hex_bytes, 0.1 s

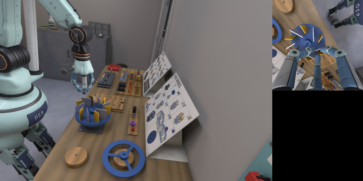R -198 372 633, 2 100 -2, -40 3 92, 18, tips 0 -17 146, 15 9 146, -14 8 146. Base. Camera 569, 7 47 88, 99 -14 0

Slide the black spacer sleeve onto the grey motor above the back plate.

7EB8027DF800800800DBD8007D98008258138007D5817805800800800
